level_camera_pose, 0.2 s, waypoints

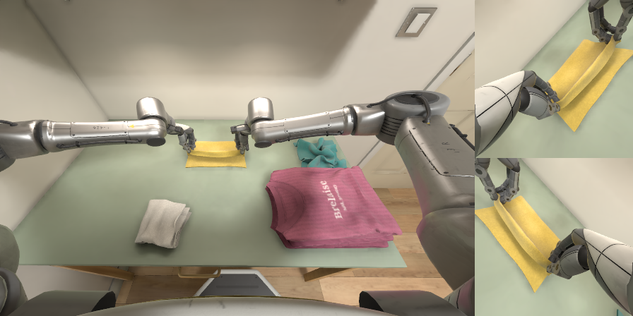R 20 510 486, 0 98 -20, -34 19 92, 0, tips 18 46 135, 24 63 133, 9 60 138, -11 55 131. L -210 512 487, 0 98 -20, -34 -19 -92, 0, tips 19 -52 133, 25 -68 135, 5 -67 135, -11 -64 131. Base. Head 0 49. Camera 1327, 0 76 66, 100 0 0
R505628371500598480466519592000t500500500i500500500m500500500r500500500 L448628372500598480466481408000t500500500i500500500m500500500r500500500 B500500500 E500500

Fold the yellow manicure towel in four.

R505629370501598478466521592000t504535481i498487495m497482491 L448630370500597478466479409000t503472484i498517494m500509496 E499500
